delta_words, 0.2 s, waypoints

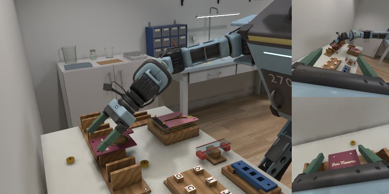R -166 356 635, -72 60 -34, -43 0 90, 110. L 323 166 394, -79 13 59, 61 17 77, 110. Base. Camera 451, -2 35 94, 100 6 0

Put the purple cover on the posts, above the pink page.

R left 1 down 15 away 1 open 1 L right 0 B500500500
